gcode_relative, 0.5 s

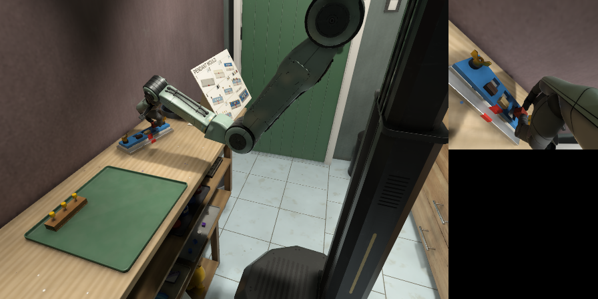R 729 -142 63, -4 -41 -91, 96 -28 8, 2, tips 22 41 128, 25 69 131, 8 54 76, -13 52 67. Base. Camera 65 713 585, 32 -78 -54, -93 -37 -2

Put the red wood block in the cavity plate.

G91 G1 X0.0 Y2.8 Z-10.1 A9.0 B9.8 C1.6 S0.0
